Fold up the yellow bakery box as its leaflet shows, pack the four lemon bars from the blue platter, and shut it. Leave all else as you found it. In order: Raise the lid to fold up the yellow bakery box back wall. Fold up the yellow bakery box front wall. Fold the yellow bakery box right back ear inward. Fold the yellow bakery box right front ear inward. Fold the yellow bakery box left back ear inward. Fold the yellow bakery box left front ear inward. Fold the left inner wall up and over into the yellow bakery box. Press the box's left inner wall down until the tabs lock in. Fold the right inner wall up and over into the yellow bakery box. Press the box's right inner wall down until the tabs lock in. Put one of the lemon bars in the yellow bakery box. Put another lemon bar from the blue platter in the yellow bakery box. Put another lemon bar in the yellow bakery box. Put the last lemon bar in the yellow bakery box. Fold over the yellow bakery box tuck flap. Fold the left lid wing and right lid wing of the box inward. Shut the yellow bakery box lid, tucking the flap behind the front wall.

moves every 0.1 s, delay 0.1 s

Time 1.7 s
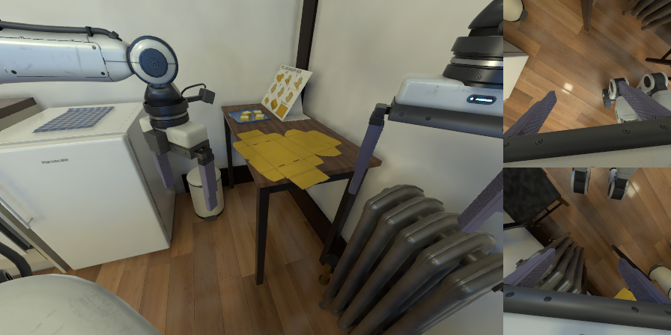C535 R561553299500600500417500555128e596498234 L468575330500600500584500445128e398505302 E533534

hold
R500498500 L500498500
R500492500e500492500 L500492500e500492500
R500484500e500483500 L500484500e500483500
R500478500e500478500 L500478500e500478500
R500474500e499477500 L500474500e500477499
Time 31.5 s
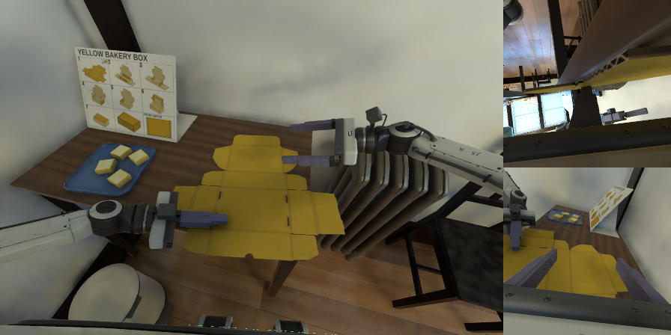C549 R529591353410531530529491595120e622555267 L486619307593534514486499599000e373564253 E503549

hold
hold
hold
R500509507497501498500
R501518515495502495500
R500532526491504491500
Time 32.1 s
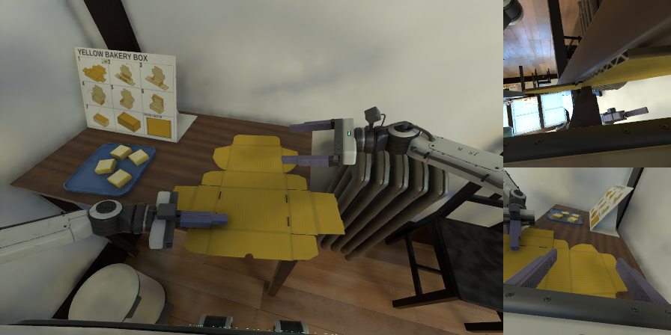C549 R529593354410532530529492595120e622555268 L486619307593534514486498599000e373564253 E503549

R500543534487506489500
R500546533488507489500
R501542527491506490500
R501531516494504494500
R501519507
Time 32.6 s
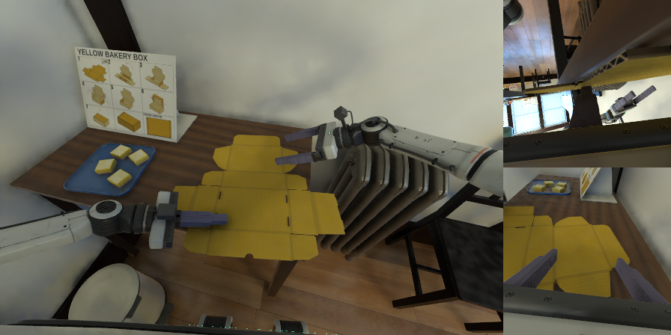C549 R530613368420552530537504593120e608555281 L486619307593534514486499599000e373564253 E503549

R501510502
hold
hold
hold
R500503501
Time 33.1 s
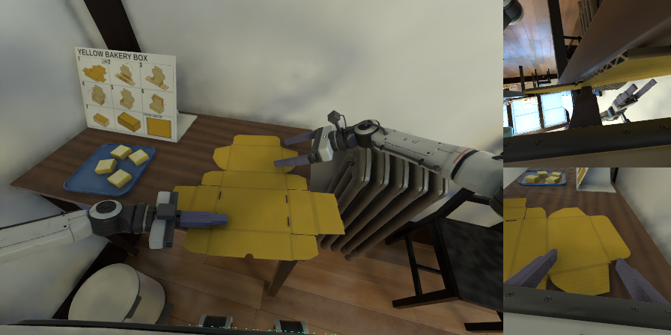C549 R530618370422554530539505592120e606557283 L486619307593534514486499599000e373564253 E503549

R500504500
R499507500
R499509500501500499500e499500501
R499508500
R499506499
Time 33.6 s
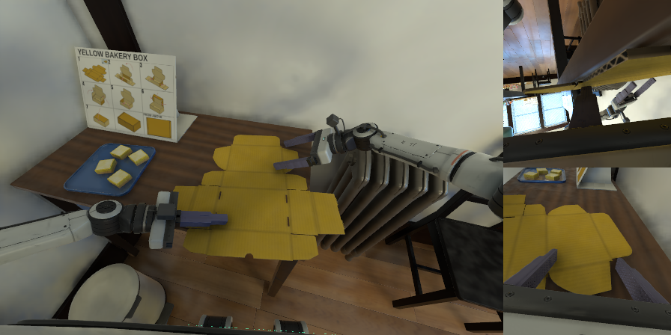C549 R530620370422555531539504592120e605557283 L486620307593534514486499599000e373564253 E503549

R499505498
R498505496
R497505493
R496504491
R496504491
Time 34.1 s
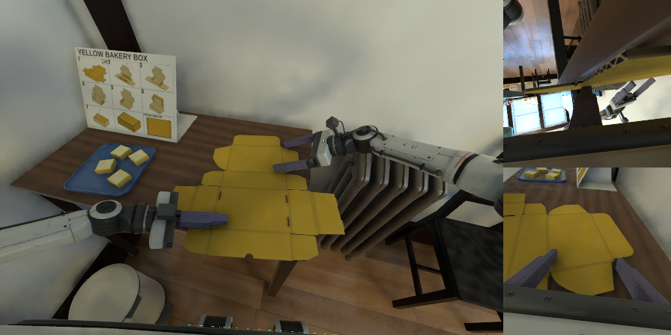C549 R529620368422554532540502592121e607557282 L486620307593534514486498599000e373564253 E503549

R497504493
hold
hold
R498502496498499501500
R498499496
R498494496499499502500
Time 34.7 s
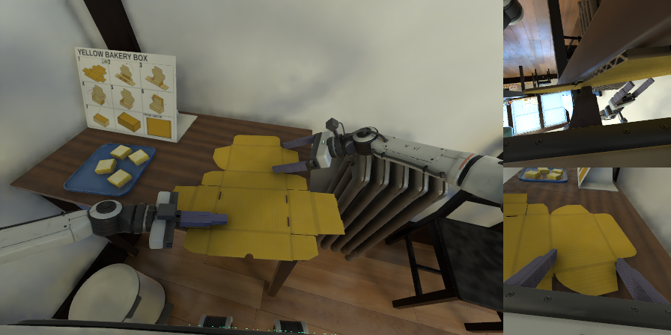C549 R529620367422554532540503592121e608557281 L486620307593534514486499599000e373564253 E503549

R497489496500499503500
R497487496500498503500
R497486495500498503500
R497484494501498504500
R498482493502497505500
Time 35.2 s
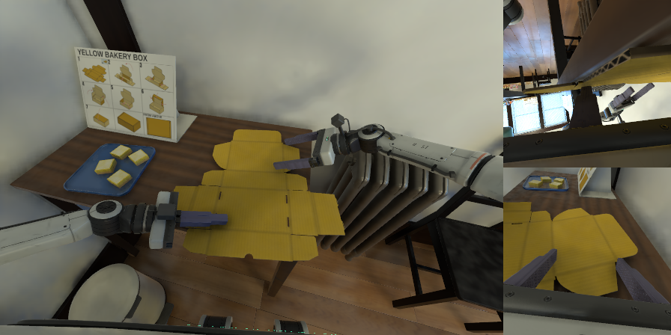C549 R529614366420550533540502592121e611555279 L486620307593534514486499599000e373564253 E503549

R498478490502496506500
R498475487503496506500
R498475484504496506500
R498476482505495506500
R498478479506494505500
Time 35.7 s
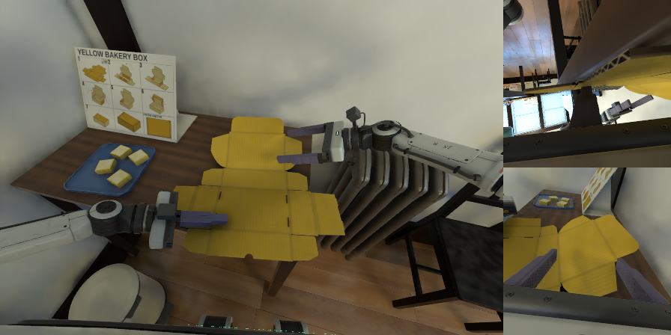C549 R530601362415540533536499593121e617555273 L486620307593534514486499599000e373564253 E503549

R498480478506494504500
R498487482504495503500
R497493487502496502500
R497498492
R497501495500498501500
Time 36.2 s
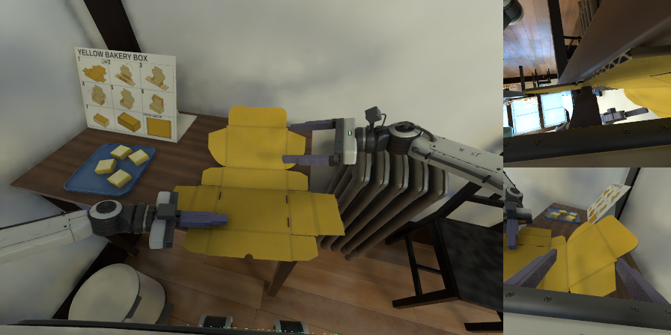C549 R530592354411531532531490595121e623555266 L486620307593534514486499599000e373564253 E503549

hold
hold
R498502501496499500500
R500502506494499500500e495493509
R502508516488500500500
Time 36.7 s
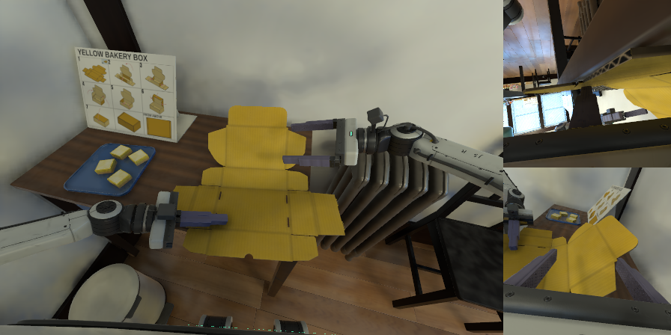C549 R530591354410531532531492595121e622554267 L486620307593534514486499599000e373564253 E503549

R503515525483502499500
R502527530480503498500
R500536529479503498500
R499537522482503499500
R499533515486504500500
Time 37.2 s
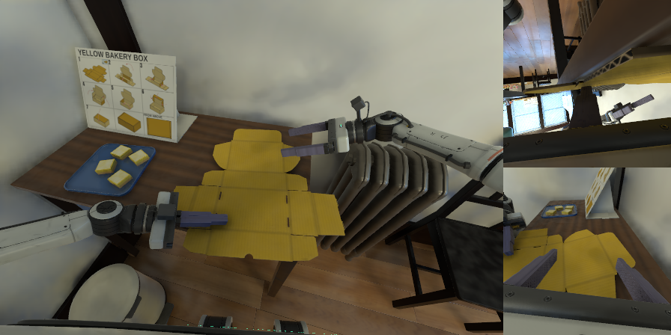C549 R531602365411540523533519592120e610555280 L486620307593534514486499599000e373564253 E503549

R499525506490503501500
R498514499492502503500
R498499494493502509500
R500487492493501515500
R502479492491501518500
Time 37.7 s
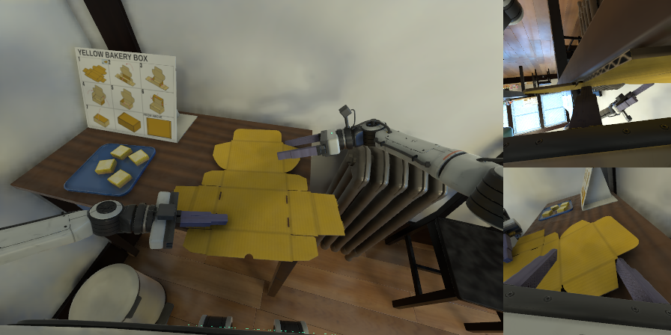C549 R530611367409538519535539585121e601561284 L486620307593534514486499599000e373564253 E503549

R502473492488500520500
R503471493485500521500
R504473494484501520500
R503480496487501515500
R502488498491500509500
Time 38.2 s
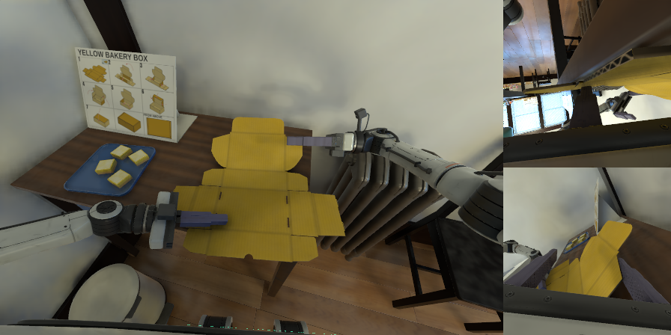C549 R532597363402507516517567572120e601566282 L486620307593534514486499599000e373564253 E503549

R501494500496500505500
R500498501499500502500
hold
hold
R497501503499505499500
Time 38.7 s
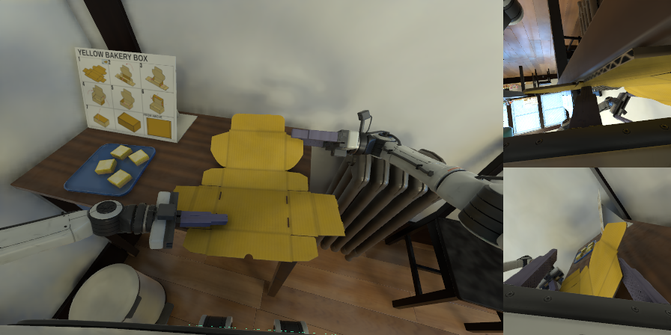C549 R533593362401499516511574567120e601567281 L486620307593534514486499599000e373564253 E503549

R493500503498510499500e528496482
R488499502497515498500e534496475
R484499501497516498500
R484500494499508499500
R487502487501497500500
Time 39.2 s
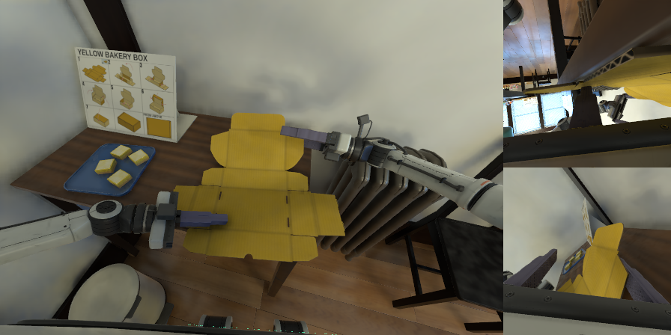C549 R527592362407503537526575560120e613566272 L486620307593534514486499599000e373564253 E503549

R493504481505486501500
R498506474508479502500
R501507470511478499500
R502508468513480495500
R501510468515482492500
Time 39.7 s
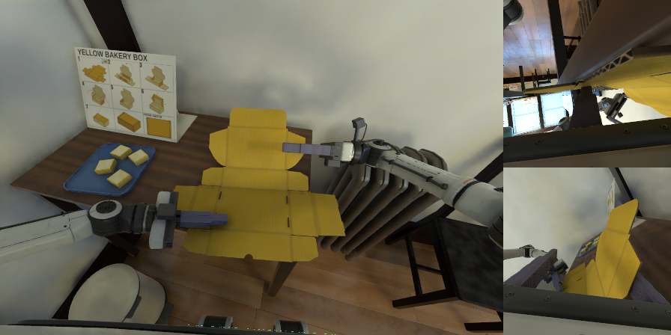C549 R525594349400501509507565575120e609568275 L486620307593534514486499599000e373564253 E503549

R499512469517485490500
R498515469519488488500
R497516470521490487500e518485491
R496517470521492486500
R496516471521493486500
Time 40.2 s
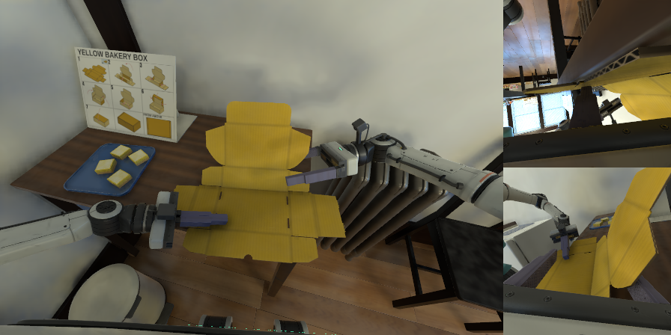C549 R525602332404526491499530595121e616561272 L486620307593534514486499599000e373564253 E503549

R498515470521494488500
R499512471519494491500
R500509477513495495500
R500506485508496498500
hold
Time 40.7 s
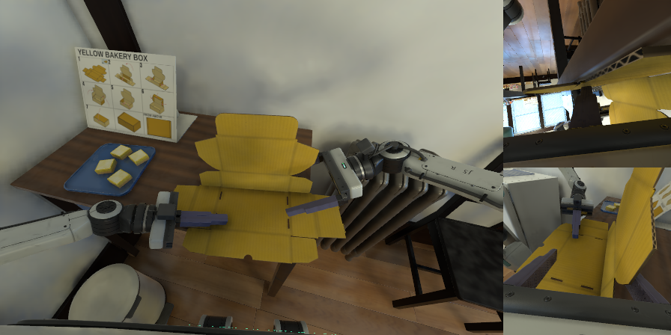C549 R524606320409542494494501600121e624557264 L486620307593534514486499599000e373564253 E503549

R499503498500499499500
hold
hold
R500502497499498499500
R501503493499496498500
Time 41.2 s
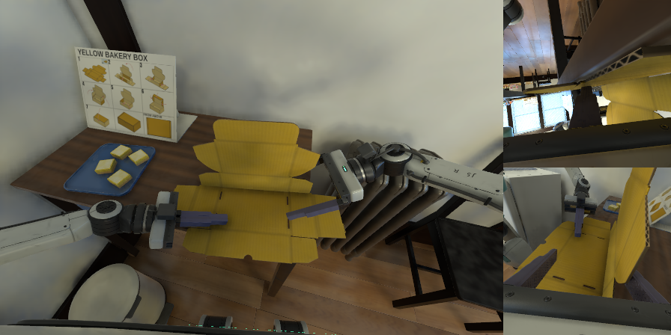C549 R524607318410543493492499600121e625557263 L486620307593534514486499599000e373564253 E503549

R505506486499492496500
R508507482500487494500
R511509482501481492500
R514513484502477491500e485493522
R515516488502477491500
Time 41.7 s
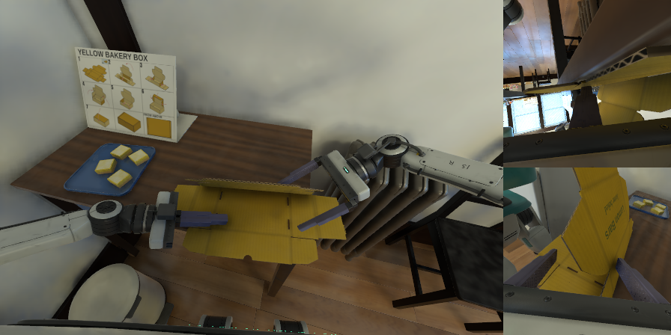C549 R529611309421553471465498594121e621554269 L486620307593534514486499599000e373564253 E503549

R514517492502479491500
R511517493502483493500
R509519493501487494500
R507520492498492494500
R505520492496495494500
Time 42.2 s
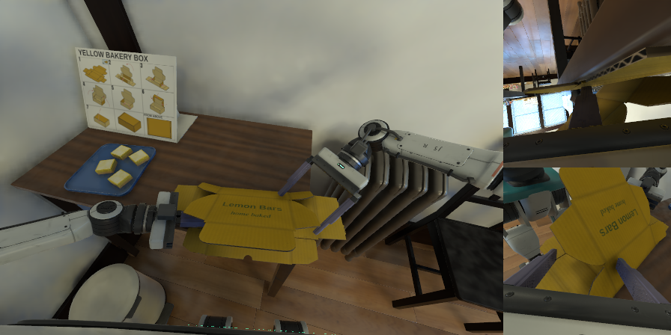C549 R533614309434562457442494581122e615554276 L486620307593534514486498599000e373564254 E503549

R504519492
hold
hold
R504515493494500494500
R502511494494502494500
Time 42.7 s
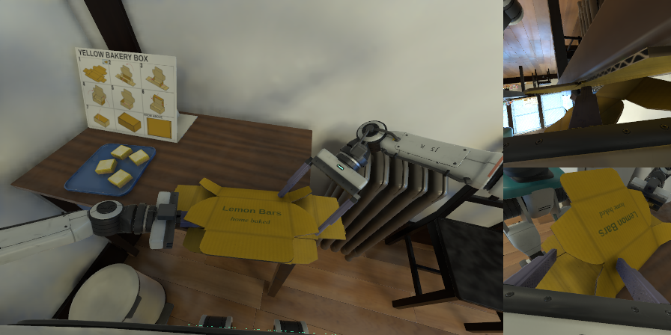C549 R533615308434562456440493580122e615554276 L486620307593534514486498599000e373564254 E503549

R500506496493506496500
R494497500491514500500
R489489505490522503500
R484484513491527507500
R483483520493528509500
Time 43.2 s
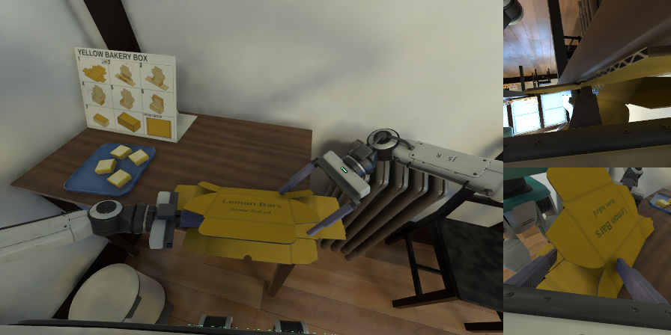C549 R530612309422555469462498592120e620555270 L486620307593534514486499599000e373564253 E503549

R490483526492524508500e511499486
R500483528491518507500 L495519498
R517484525492512504500 L495516498
R532487517493507501500 L495511499498501505500
R546492508495504498500 L496503503498503505500
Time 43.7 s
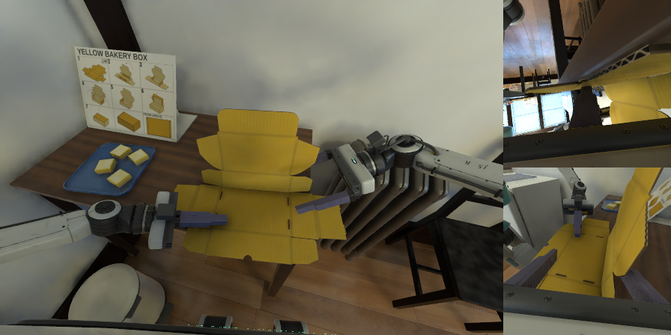C549 R531602321410542493496509600120e626554263 L486619307593535513486499599000e373563253 E503549

R552497498498502497500 L498495508499506504500
R545501485502502495500 L502491520500510503500
R532505473505503492500 L505493530500512502500
R515510460509505489500 L504499532500512501500
R500512451511506487500 L504505527500510500500
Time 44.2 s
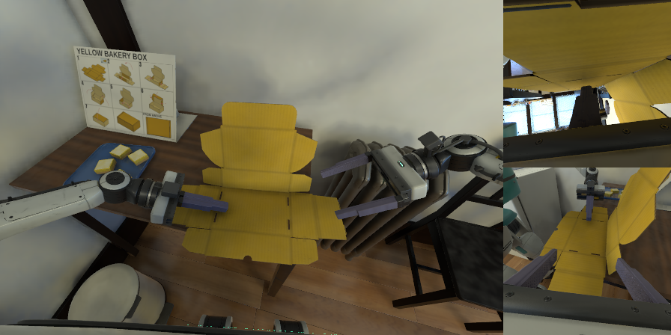C549 R553602313414552500504507600120e634548248 L487617316592539498502500600000e377563262 E503549

R483510455509505486500 L503510516500506500500
R469509466507503486500 L501514507
R457507480504501486500 L499513503
R450506489501500485500e491505544 L499513500500500501500
R445506495499501484500e480507568
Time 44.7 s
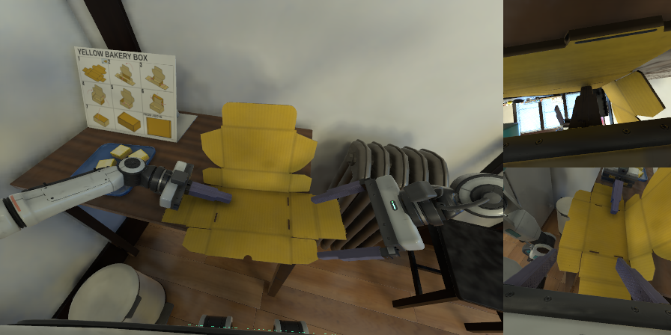C549 R538607295431571513510491599120e639543233 L488619323592537491510499599000e385569271 E503549

R443506497499502484500e467506581
R445507499499502486500
R449508500500502488500
R454509501501502491500
R458510502502501494500
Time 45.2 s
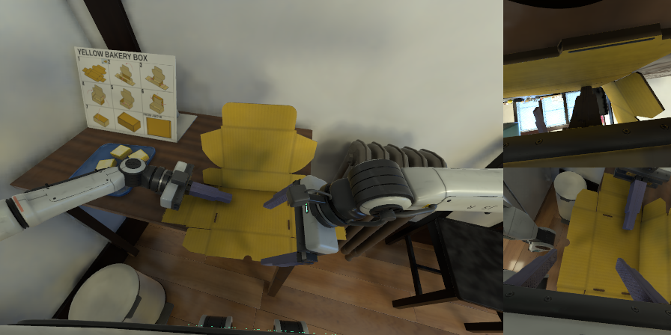C549 R509610294453587514509489599120e619546273 L488620323593536491510499599000e385570271 E503549

R462511503503501496500
R465510504504501497500
R473508503503500498500e466505516
R482506502502500498500e477500511
R491503502
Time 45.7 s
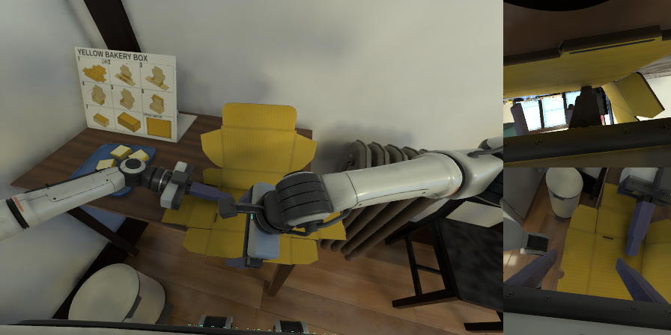C549 R491615295459589519510483598120e594551291 L488620323593536491510499599000e386570271 E503549

hold
hold
hold
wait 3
R501500500
hold
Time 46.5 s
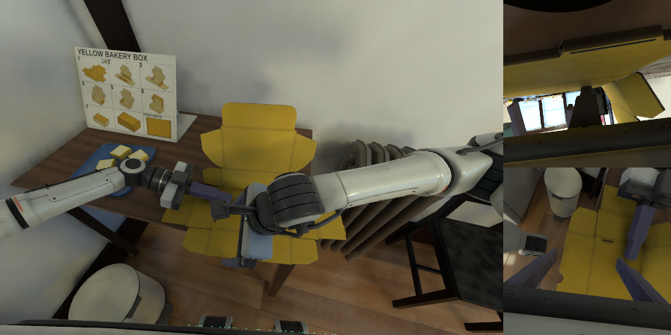C549 R490616296460589520510482598120e591551292 L488620323593536491510499599000e385570271 E503549

hold
hold
R499504501
R499507501
R499511501
R499514502500501500500
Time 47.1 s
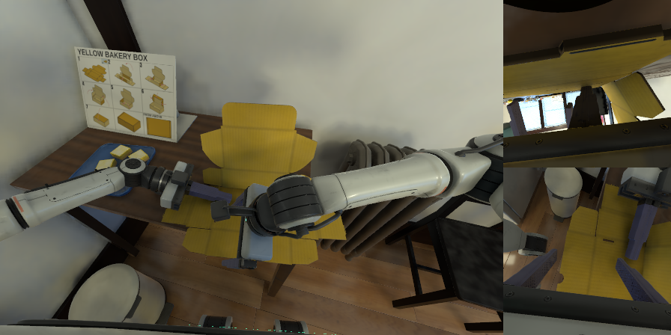C549 R490617296460589520510483598120e591551292 L488620323593536491510499599000e385570271 E503549

R499513504
R500509506
R500505508
R501502509
R501501508
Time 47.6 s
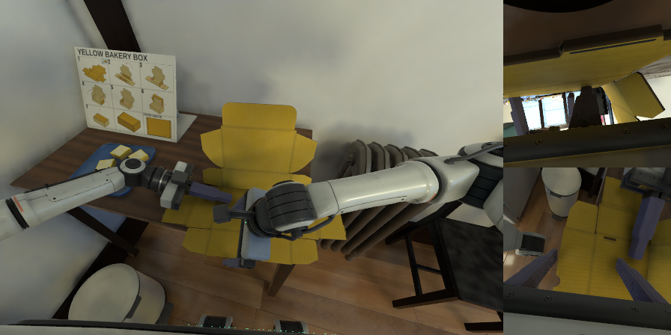C549 R490622298460589520510482598120e591554291 L488620323593536491510499599000e385570271 E503549

R500500506
R500498506501501500500
R500495505503501500500
R500490505505500500500
R500487506507500500500
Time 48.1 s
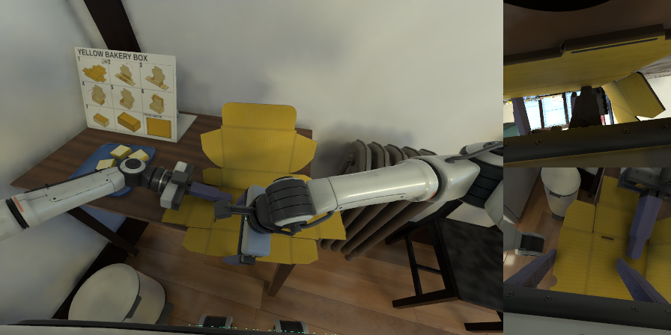C549 R490621299460589521510481598121e591553292 L488620323593536491510499599000e385570271 E503549

R501485507507501500500
R501485508506501500500
R500485510
R500484513
R501484517499501500500
